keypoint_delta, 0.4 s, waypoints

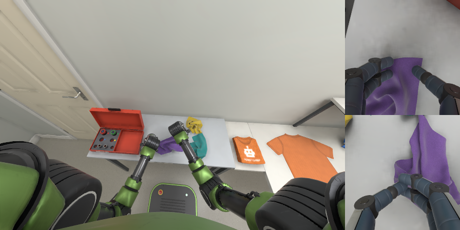R 39 809 395, 0 100 0, -22 0 -97, 0, tips 0 -1 142, 12 2 144, -12 1 145. L -139 858 325, 1 100 -1, -32 1 95, 29, tips 0 24 145, 12 -22 147, -12 -22 147. Base. Camera 881, 0 81 59, 100 0 0

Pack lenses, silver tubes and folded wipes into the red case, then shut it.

R500500500t500517489i500486492m500484491 L500510500501499500501499500t500500501i500500500m500500500 B500500500
